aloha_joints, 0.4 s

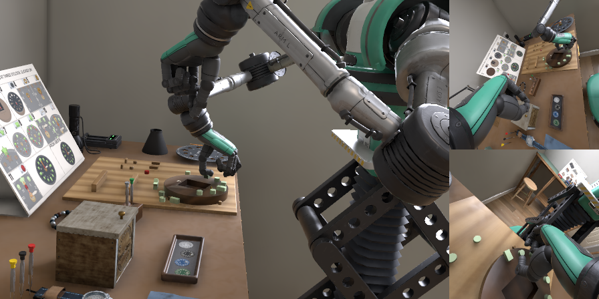R joints 60 39 -80 97 91 -105 -129, 335 -154 820, 1 1 -100, -99 -14 -1, 13, tips 18 27 106, 17 66 108, 6 43 74, -10 40 66, -21 39 60. L joints 26 58 -1 124 87 -89 -15, 402 234 1062, 0 0 -100, -57 82 0, 0, tips 14 -41 123, 18 -52 126, 6 -44 68, -10 -42 60, -21 -40 54. Torso joints 290. Base. Camera 386 1011 1206, -5 -97 -26, -99 3 10
[0.458, 1.010, -0.025, 2.169, 1.512, -1.558, -0.268, 0.00, 0.014, -0.041, 0.123, 0.018, -0.052, 0.126, 0.006, -0.044, 0.068, -0.010, -0.042, 0.060, -0.021, -0.040, 0.054, 1.055, 0.686, -1.393, 1.691, 1.584, -1.833, -2.251, 0.13, 0.018, 0.027, 0.106, 0.017, 0.066, 0.108, 0.006, 0.043, 0.074, -0.010, 0.040, 0.066, -0.021, 0.039, 0.060, 0.290, 0.000, 0.000, 0.000]

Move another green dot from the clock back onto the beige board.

[0.458, 1.010, -0.025, 2.169, 1.511, -1.558, -0.268, 0.00, 0.015, -0.043, 0.122, 0.019, -0.049, 0.125, 0.006, -0.044, 0.068, -0.010, -0.042, 0.060, -0.021, -0.040, 0.054, 1.045, 0.674, -1.399, 1.662, 1.570, -1.821, -2.269, 0.05, 0.018, 0.032, 0.106, 0.018, 0.061, 0.108, 0.006, 0.043, 0.074, -0.010, 0.040, 0.066, -0.021, 0.039, 0.060, 0.290, 0.000, 0.000, 0.000]
